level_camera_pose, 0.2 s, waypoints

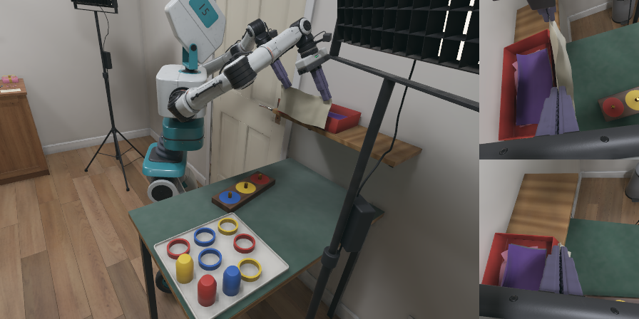R 348 260 1014, 51 84 -18, -71 30 -63, 2. L 222 259 1156, 57 77 -28, -72 30 -63, 2. Base. Camera 723, 4 48 88, 100 -8 0
R587565503551584482429530437002 L555565539557577472428530437002 B500500500

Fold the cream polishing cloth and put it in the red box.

R596566511552584483429531437002 L565565547558576472428531438000
